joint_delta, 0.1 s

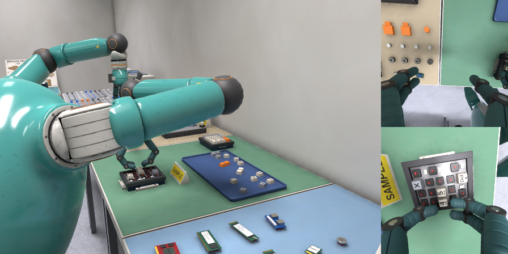R joints 120 48 -75 127 96 -87 -46, 355 -31 35, 0 0 -100, -87 49 0, 19, tips 0 -19 130, 12 17 131, -12 16 130. L joints 130 75 -73 108 -69 99 -49, 473 186 171, 1 0 -100, -41 -91 0, 97, tips 0 58 145, 12 -57 146, -12 -57 147. Torso joints 343. Base. Camera -238 -799 417, 71 65 -26, 67 -74 -3

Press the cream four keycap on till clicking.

R493511513497522506485501t500500500i500500499m500500500 L500500500500500500500501t500501501i500500500m500499500 B500500500
